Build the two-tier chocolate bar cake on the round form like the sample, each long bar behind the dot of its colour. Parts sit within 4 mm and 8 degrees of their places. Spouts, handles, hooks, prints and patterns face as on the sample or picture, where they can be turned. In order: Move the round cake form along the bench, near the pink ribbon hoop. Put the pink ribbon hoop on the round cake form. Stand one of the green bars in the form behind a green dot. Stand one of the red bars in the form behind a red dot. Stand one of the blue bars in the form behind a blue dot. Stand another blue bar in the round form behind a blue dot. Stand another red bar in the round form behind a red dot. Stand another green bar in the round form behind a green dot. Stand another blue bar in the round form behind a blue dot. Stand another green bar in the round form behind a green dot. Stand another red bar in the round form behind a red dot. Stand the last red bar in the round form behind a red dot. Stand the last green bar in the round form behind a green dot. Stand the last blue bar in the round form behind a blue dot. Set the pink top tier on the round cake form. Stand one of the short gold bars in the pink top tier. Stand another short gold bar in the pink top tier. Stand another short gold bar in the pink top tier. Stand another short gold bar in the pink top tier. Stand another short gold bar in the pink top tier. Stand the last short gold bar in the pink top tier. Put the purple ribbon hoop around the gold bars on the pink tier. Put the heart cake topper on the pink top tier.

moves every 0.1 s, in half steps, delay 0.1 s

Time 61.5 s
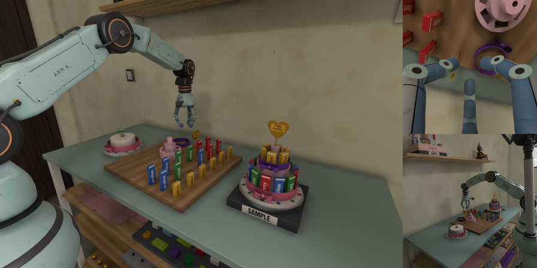C520 R486571476503600503427500569034t500475647i522512647m478512647e437485405

R617502463502488498500
R595510470502490498500
R573522476502492498500
R546528487
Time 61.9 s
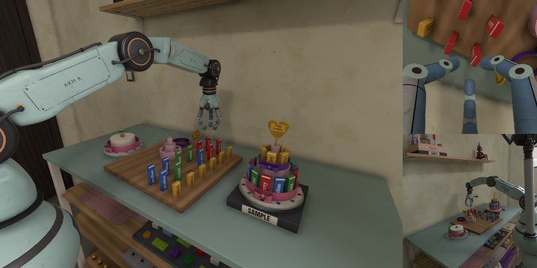C520 R511572468503600505421499562034t500475647i522512647m478512647e450498402

R524528493500498498500
R510516498
R504506500
hold
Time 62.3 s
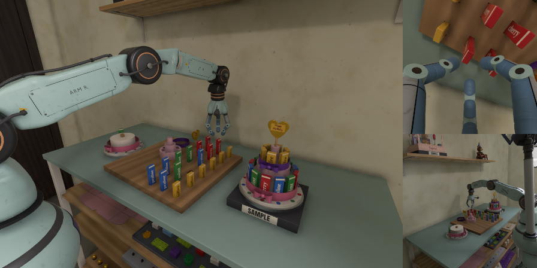C520 R518577466504600506420500560034t500475647i522512647m478512647e454505402

hold
hold
R498506500498498500500
R498516500496496500500i499500500m501500500
R500534500494496500500t500504499i494497498m506497498
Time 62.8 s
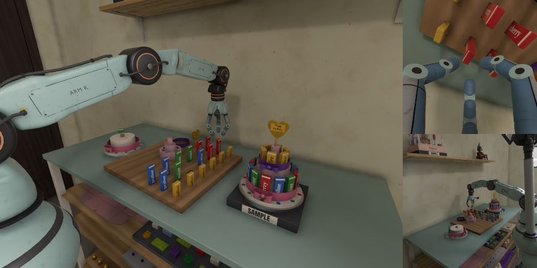C520 R518578466504600505419500559034t500475647i522512647m478512647e454506402

R500542500t500502500i498499500m502499500
R500536500498498500500t500504499i494497498m506496498
R500522500t500503501i497498501m503498501
Rt500504501i497498501m503498501
